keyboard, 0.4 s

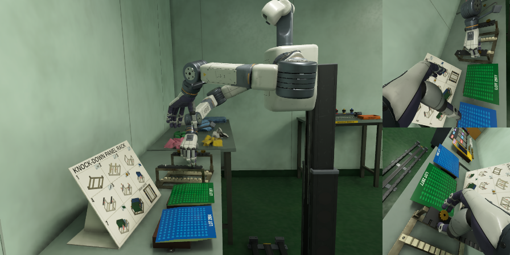R -8 382 1282, 1 100 1, -24 1 -97, 33, tips 15 23 124, 24 71 125, 6 70 125, -10 40 64, -21 39 59. L -27 161 1024, 0 100 0, 57 0 -82, 96, tips 15 12 123, 21 -106 124, 4 -106 125, -13 -107 122, -28 -104 102. Base. Camera 1336, -1 16 99, 100 5 0

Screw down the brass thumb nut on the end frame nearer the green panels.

R> q38
